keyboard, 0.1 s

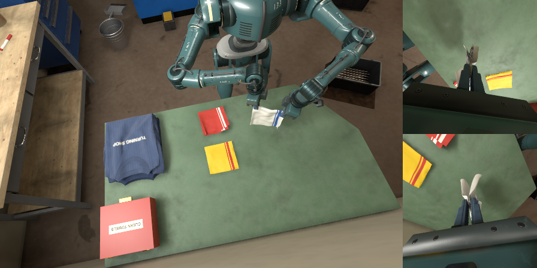R 184 829 476, 19 98 -7, 36 0 93, 8. L 300 844 438, -17 98 7, -36 1 -93, 4. Base. Camera 1843, -7 92 38, 100 8 0

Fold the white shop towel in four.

R> x2 B -1 -13 0.0
